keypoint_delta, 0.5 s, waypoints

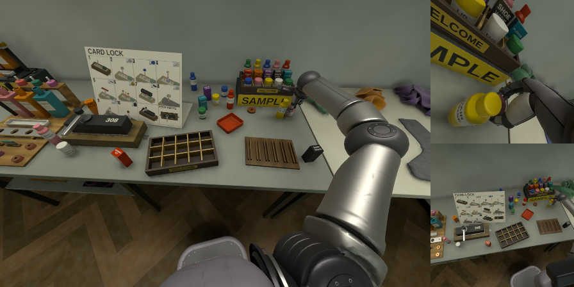R 366 442 568, 0 100 0, 57 0 82, 29, tips 12 17 104, 20 59 106, 5 58 105, -8 33 53. Base. Head -13 52. Camera 492, 0 78 62, 100 0 0

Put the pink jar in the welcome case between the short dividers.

R489400500510500512494500488t502517497i499490498m500495498r500500496 B500500500
